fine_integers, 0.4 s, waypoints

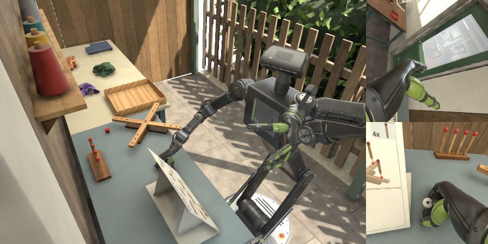R 522 -264 -3, 23 42 -88, 89 -46 1, 22, tips 17 21 106, 17 73 108, 6 43 74, -10 40 66, -22 39 60. L 487 334 648, 97 -26 -2, -24 -91 33, 96, tips 15 12 123, 21 -106 124, 4 -106 125, -13 -107 122, -28 -104 102. Base. Camera 936 715 1151, -38 -70 -60, -87 50 -2
52151,-26363,-264,-24111,-14697,-6186,2242,1656,2063,10631,1653,7265,10763,643,4343,7427,-988,4030,6633,-2169,3884,5962,48680,33415,64809,19912,673,18633,9600,1501,1198,12309,2112,-10566,12424,395,-10619,12530,-1256,-10690,12154,-2815,-10438,10221,0,0,0

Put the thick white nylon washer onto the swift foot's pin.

52139,-26343,-371,-24111,-14707,-6195,1657,1633,2117,10628,1738,6482,10765,643,4318,7432,-992,4033,6649,-2147,3857,5957,48713,33410,64801,19903,674,18638,9600,1500,1195,12310,2112,-10563,12425,395,-10616,12531,-1257,-10692,12153,-2815,-10437,10222,6,35,-10
